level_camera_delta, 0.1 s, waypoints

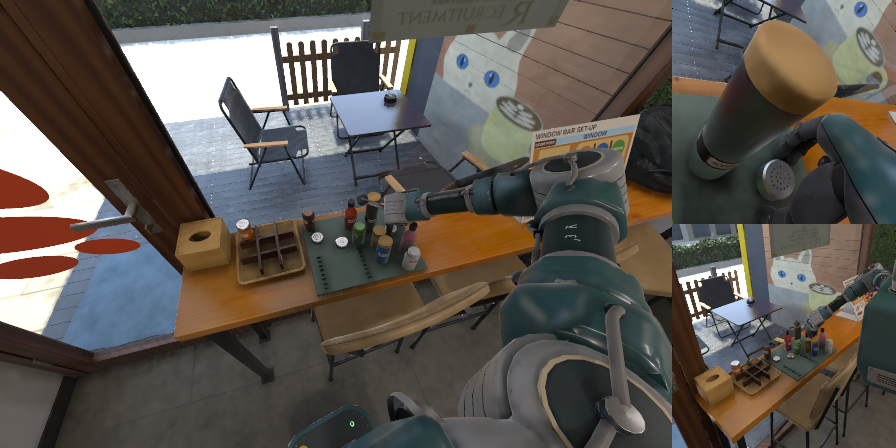R 183 648 525, -1 100 -1, 42 1 91, 50, tips 15 14 124, 24 79 125, 7 79 126, -10 41 66, -21 39 59. Base. Head -25 50. Camera 1611, 0 77 64, 100 0 0

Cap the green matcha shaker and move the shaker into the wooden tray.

R500500500500500500487t500509500i500491500m500491500r500500499l500500499 B500500500 E500499
